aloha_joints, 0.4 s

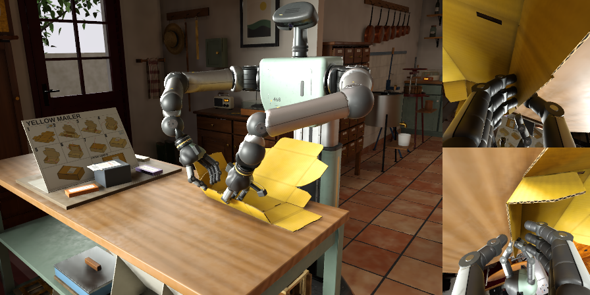R joints 90 32 -100 83 -60 29 -24, 564 -55 81, -17 54 -83, -96 8 26, 30, tips 0 -24 145, 23 23 147, 0 23 147, -23 23 146. L joints 86 28 -99 75 -62 31 -34, 568 45 49, -22 -54 -81, 97 -1 -25, 0, tips 0 11 145, 23 -8 146, 0 -5 146, -23 -3 144. Torso joints 724. Base. Camera 1420 765 510, -72 -64 -25, -66 75 -3
[1.499, 0.486, -1.723, 1.312, -1.075, 0.533, -0.592, 0.00, 0.000, 0.011, 0.145, 0.023, -0.008, 0.146, 0.000, -0.005, 0.146, -0.023, -0.003, 0.144, 1.575, 0.563, -1.742, 1.448, -1.040, 0.513, -0.427, 0.23, 0.000, -0.024, 0.145, 0.023, 0.023, 0.147, 0.000, 0.023, 0.147, -0.023, 0.023, 0.146, 0.724, 0.000, 0.000, 0.000]

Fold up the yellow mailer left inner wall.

[1.493, 0.492, -1.721, 1.320, -1.068, 0.522, -0.590, 0.00, 0.000, -0.010, 0.133, 0.023, 0.000, 0.144, 0.000, 0.007, 0.141, -0.023, 0.006, 0.140, 1.515, 0.526, -1.744, 1.439, -0.991, 0.455, -0.417, 0.23, 0.000, -0.024, 0.145, 0.023, 0.023, 0.147, 0.000, 0.022, 0.147, -0.023, 0.023, 0.147, 0.724, 0.000, 0.000, 0.000]
